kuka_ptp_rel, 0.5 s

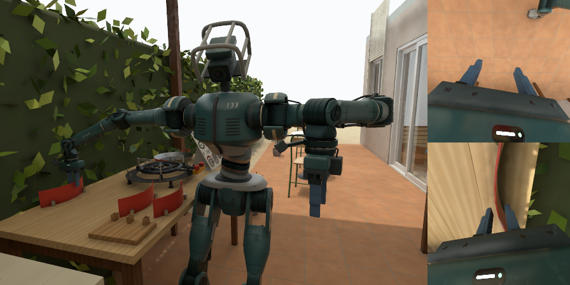R joints 84 94 -127 39 -53 66 -77, 154 -793 71, 0 1 -100, 23 -97 -1, 26. L joints 101 69 -97 102 -86 92 -66, 441 371 231, 0 0 -100, -99 14 0, 70. Torso joints 430. Base. Camera 1042 373 471, -91 -39 -16, -39 92 -3

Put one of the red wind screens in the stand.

R: PTP_REL {A1 -0.03, A2 0.00, A3 -0.06, A4 -0.01, A5 0.09, A6 -0.03, A7 -0.05}
R: GRIP(0.4)
